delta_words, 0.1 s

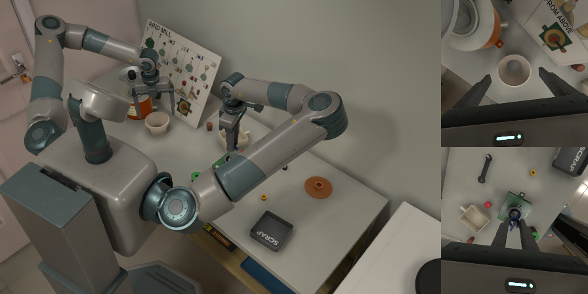R 38 1042 1005, 0 100 0, -42 0 -91, 27. L -269 1119 1260, 0 100 0, 99 0 15, 126. Base. Camera 1217, 0 72 69, 100 0 0

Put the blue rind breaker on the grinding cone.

R down 14 close 3 L right 0 tipaway 0 B500500500
